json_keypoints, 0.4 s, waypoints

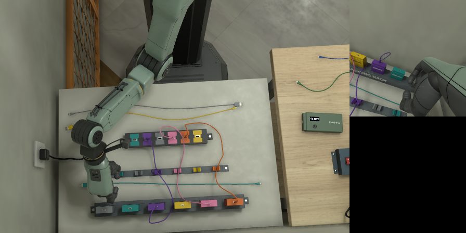R 582 -238 980, 4 21 -98, 99 -16 0, 9, tips 22 36 129, 23 77 130, 8 52 89, -13 48 80. Base. Camera 627 -53 2269, -20 1 -98, 5 100 0
{"arm": {"points": [577.4, -263.3, 1097.6, 567.3, -235.2, 980.5, 596.3, -240.0, 980.5], "thumb": [22.1, 35.8, 128.7], "index": [23.5, 76.6, 130.1], "middle": [7.9, 52.0, 89.3], "ring": [-13.4, 48.5, 79.7]}, "base": [0.0, 0.0, 0.000]}

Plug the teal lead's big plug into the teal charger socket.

{"arm": {"points": [577.4, -263.6, 1071.5, 567.3, -235.5, 954.3, 596.2, -240.2, 954.4], "thumb": [21.9, 35.0, 128.8], "index": [23.4, 76.3, 130.1], "middle": [7.9, 52.0, 89.4], "ring": [-13.5, 48.3, 79.0]}, "base": [0.1, 0.0, 0.000]}
